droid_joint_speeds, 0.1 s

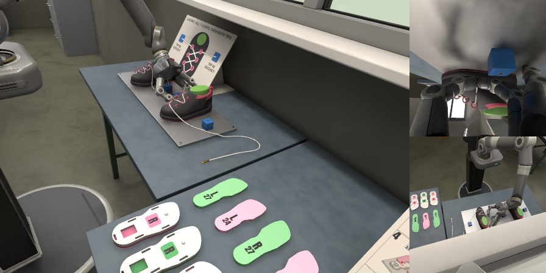R joints -15 51 -17 101 149 -57 -118, 589 -181 48, -7 -72 -69, 99 -11 1, 0, tips 0 -13 158, 30 100 174, 0 9 161, -30 100 174. Torso joints 755. Base. Camera 50 -923 532, 56 59 -58, 76 -64 9

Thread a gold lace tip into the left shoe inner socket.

[0.00, 0.01, 0.00, -0.01, 0.01, 0.00, 0.00, 1.00, 0.000, -0.011, 0.010, 0.000, 0.014, -0.006, 0.000, 0.030, 0.025, 0.000, 0.012, -0.013, 0.000, 0.000, 0.000, 0.00]
